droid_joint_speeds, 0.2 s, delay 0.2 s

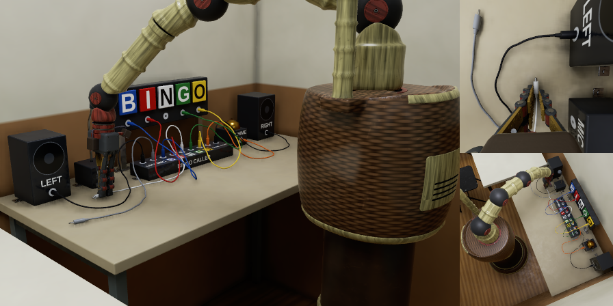R joints -37 65 31 40 7 42 -68, 624 467 801, -2 8 -100, 99 16 -1, 10. Torso joints 387. Base. Camera -696 1089 1308, 73 -62 -27, -65 -76 0

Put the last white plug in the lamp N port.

[0.00, -0.64, 0.27, 0.49, -0.01, -0.16, 0.28, 1.00, -0.001, 0.000, 0.000, 0.00]
